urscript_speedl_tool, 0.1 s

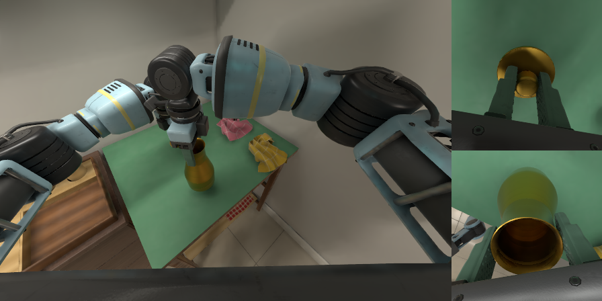R -86 316 271, 0 100 -1, 12 1 99, 61. L -199 430 442, 0 100 0, 82 0 -57, 22. Base. Camera 509, 0 75 66, 100 0 0

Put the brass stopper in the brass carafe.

speedl(in_tool([-0.143, 0.172, -0.088, -0.03, 0.00, 0.88]), a=5) # right
rq_move(152) # right
speedl(in_tool([-0.144, 0.133, -0.144, -0.01, -0.01, 0.14]), a=5) # left
rq_move(234) # left
set_base([0.000, 0.000, 0.00])
